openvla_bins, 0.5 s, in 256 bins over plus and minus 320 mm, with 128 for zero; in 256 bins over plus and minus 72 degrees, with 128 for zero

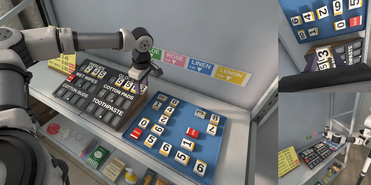R 10 -22 678, 1 68 74, -53 63 -57, 45. Base. Camera 567, 2 -75 -66

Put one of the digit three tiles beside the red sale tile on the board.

73 117 143 134 129 126 90 128 128 128
